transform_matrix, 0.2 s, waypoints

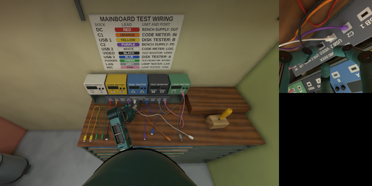R 542 47 88, 83 -27 -49, 55 26 79, 33, tips 0 -25 153, 22 13 152, -22 12 152. Base. Head 0 50. Camera 106 0 763, 64 0 -77, 0 -100 0
matrix: 0.080 0.551 0.830 0.542 0.927 0.264 -0.265 0.047 -0.365 0.792 -0.490 0.088; gripper: 0.033; thumb: 0.000 -0.025 0.153; index: 0.022 0.013 0.152; middle: -0.022 0.012 0.152
base: 0.000 0.000 0.000
head: 0.001 0.873

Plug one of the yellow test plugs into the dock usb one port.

matrix: 0.324 0.535 0.780 0.524 0.928 -0.021 -0.371 0.076 -0.182 0.844 -0.504 0.087; index: 0.022 0.012 0.152; middle: -0.022 0.013 0.152
head: 0.000 0.871
